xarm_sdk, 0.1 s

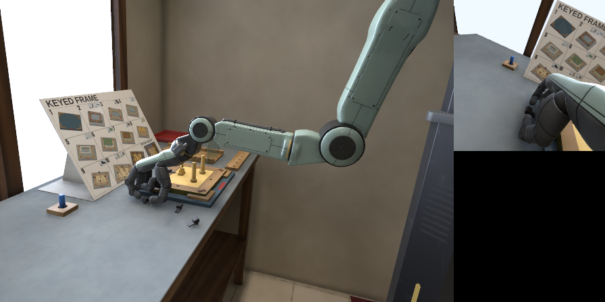R 426 498 -7, -11 21 -97, 75 66 6, 15, tips 23 32 128, 23 79 130, 8 53 82, -13 50 72. Base. Camera -338 679 374, 84 -47 -28, -47 -88 7
arm.set_servo_cartesian([425.6, 497.6, -7.2, 176.5, -13.4, 132.3])
arm.set_gripper_position(107)
arm.move_thumb(22.6, 32.2, 128.4)
arm.move_index(23.2, 79.0, 130.3)
arm.move_middle(8.3, 52.6, 82.0)
arm.move_ring(-13.3, 49.8, 72.5)
base.move(0.0, 0.0, 0.0)

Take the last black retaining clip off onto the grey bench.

arm.set_servo_cartesian([425.9, 497.2, -4.6, 176.5, -13.4, 132.3])
arm.set_gripper_position(104)
arm.move_thumb(22.6, 32.3, 128.4)
arm.move_index(23.5, 79.7, 130.5)
arm.move_middle(8.3, 52.6, 87.2)
arm.move_ring(-13.3, 48.8, 78.5)
base.move(-0.1, 0.0, 0.0)
